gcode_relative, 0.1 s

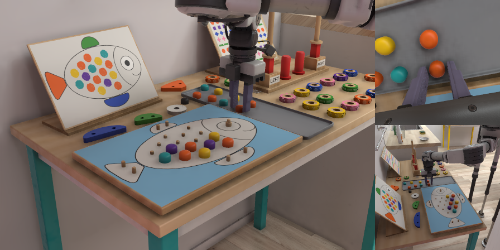R 619 -186 793, 1 0 -100, -94 34 -1, 31. Base. Camera 254 837 1200, 41 -82 -40, -89 -45 -1

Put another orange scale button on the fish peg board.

G91 G1 X0.0 Y0.0 Z0.0 A0.0 B0.0 C0.0 S1.0
